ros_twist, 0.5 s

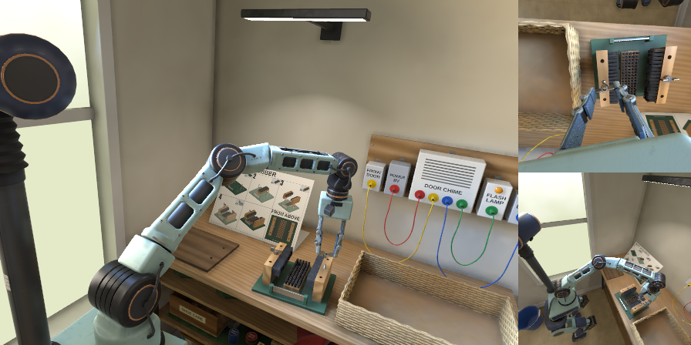R 548 -323 939, 0 1 -100, -21 98 1, 41. Base. Camera -382 -436 1481, 88 35 -32, 39 -92 8

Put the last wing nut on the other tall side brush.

twist: {linear: {x: 0.001, y: -0.004, z: -0.024}, angular: {x: 0.00, y: 0.00, z: 0.02}}
gripper: {position: 0.030}
cmd_vel: {linear: {x: 0.000, y: 0.000}, angular: {z: 0.000}}
